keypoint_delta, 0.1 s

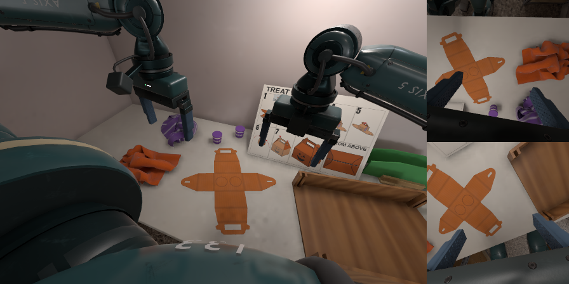R 176 261 261, 0 100 0, 83 0 -55, 110. L -105 218 299, 0 100 0, -84 0 55, 110. Base. Camera 511, 0 67 74, 100 0 0

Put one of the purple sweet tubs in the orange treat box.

R500500500 L499499501501501499502500501
